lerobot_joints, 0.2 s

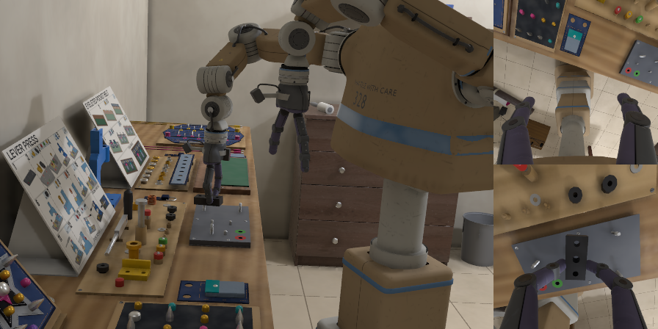R joints 96 63 -121 114 -65 -8 -95, 309 -401 79, 1 0 -100, -60 -80 -1, 25, tips 0 -21 145, 0 21 146. L joints 119 -14 -94 92 -77 28 -72, 283 -29 277, 0 0 -100, 0 -100 0, 126, tips 0 75 146, 0 -74 147. Torso joints 603. Base. Camera 836 1073 562, -38 -89 -24, -93 37 5
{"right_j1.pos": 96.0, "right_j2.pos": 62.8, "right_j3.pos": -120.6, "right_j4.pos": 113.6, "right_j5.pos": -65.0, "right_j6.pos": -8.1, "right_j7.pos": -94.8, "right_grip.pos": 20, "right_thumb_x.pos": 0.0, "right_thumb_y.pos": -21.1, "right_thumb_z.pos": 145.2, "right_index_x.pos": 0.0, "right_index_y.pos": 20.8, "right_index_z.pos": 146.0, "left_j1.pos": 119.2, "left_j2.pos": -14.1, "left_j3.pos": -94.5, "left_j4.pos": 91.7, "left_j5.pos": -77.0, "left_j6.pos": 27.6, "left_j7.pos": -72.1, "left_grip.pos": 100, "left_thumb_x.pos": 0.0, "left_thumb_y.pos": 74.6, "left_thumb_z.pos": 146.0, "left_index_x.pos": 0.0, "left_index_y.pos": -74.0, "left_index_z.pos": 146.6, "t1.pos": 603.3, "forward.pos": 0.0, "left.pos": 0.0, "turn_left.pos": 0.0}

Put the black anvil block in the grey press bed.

{"right_j1.pos": 95.5, "right_j2.pos": 60.3, "right_j3.pos": -124.6, "right_j4.pos": 120.0, "right_j5.pos": -61.8, "right_j6.pos": -12.7, "right_j7.pos": -99.1, "right_grip.pos": 8, "right_thumb_x.pos": 0.0, "right_thumb_y.pos": 4.4, "right_thumb_z.pos": 133.5, "right_index_x.pos": 0.0, "right_index_y.pos": -16.3, "right_index_z.pos": 127.0, "left_j1.pos": 119.4, "left_j2.pos": -14.1, "left_j3.pos": -94.4, "left_j4.pos": 91.6, "left_j5.pos": -77.1, "left_j6.pos": 27.7, "left_j7.pos": -72.2, "left_grip.pos": 100, "left_thumb_x.pos": 0.0, "left_thumb_y.pos": 74.6, "left_thumb_z.pos": 146.0, "left_index_x.pos": 0.0, "left_index_y.pos": -74.0, "left_index_z.pos": 146.6, "t1.pos": 602.0, "forward.pos": 0.0, "left.pos": 0.0, "turn_left.pos": 0.0}
